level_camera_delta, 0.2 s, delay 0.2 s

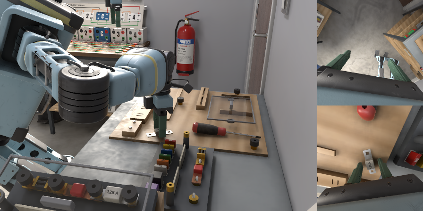R 3 429 828, 0 100 -1, 28 -1 -96, 44. L -209 209 1530, 0 100 0, 32 0 -95, 110. Base. Camera 1255, 0 39 92, 100 0 0

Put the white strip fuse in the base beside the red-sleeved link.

R500500500500500500473 L500500500
